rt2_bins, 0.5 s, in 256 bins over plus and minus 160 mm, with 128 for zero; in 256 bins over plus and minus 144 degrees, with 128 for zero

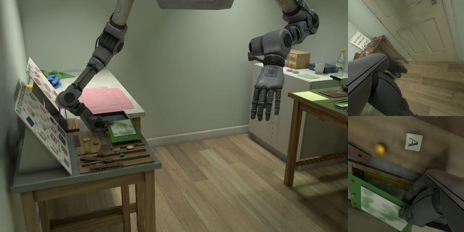R 67 -372 53, -50 86 -9, -8 -15 -99, 0, tips 15 40 124, 21 54 125, 5 54 125, -12 43 55, -28 41 51. L 217 314 266, 0 0 -100, -100 0 0, 96, tips 15 12 123, 26 -105 124, 5 -106 125, -16 -106 122, -40 -102 103. Base. Camera 1219 491 595, -85 -40 -33, -43 90 0

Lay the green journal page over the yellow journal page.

0 130 127 120 116 124 131 252 125 108 136 129 141 134 128 137 133 128 128 128 128 128 128 128 128 128 128 128 128 0 128 128 128 128 128 128 128 128 128 128 128 128 128 128 128 128 128 128
